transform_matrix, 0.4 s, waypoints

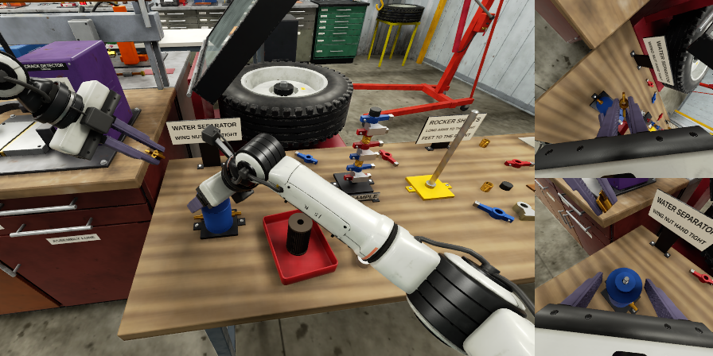R 511 262 110, 30 59 -75, 89 -45 0, 97. L 506 380 212, 51 -32 -80, 83 -5 55, 20. Base. Head 15 41. Camera 151 22 526, 72 20 -66, 26 -96 0
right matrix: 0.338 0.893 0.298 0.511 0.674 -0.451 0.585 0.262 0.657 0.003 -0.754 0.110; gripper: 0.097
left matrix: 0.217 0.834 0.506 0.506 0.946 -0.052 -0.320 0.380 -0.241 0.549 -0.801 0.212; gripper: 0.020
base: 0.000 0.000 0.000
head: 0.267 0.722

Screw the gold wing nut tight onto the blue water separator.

right matrix: 0.316 0.905 0.285 0.476 0.675 -0.425 0.603 0.172 0.667 0.002 -0.745 0.189
left matrix: -0.052 0.971 0.232 0.508 0.990 0.080 -0.113 0.310 -0.129 0.224 -0.966 0.208; gripper: 0.000
head: 0.265 0.721
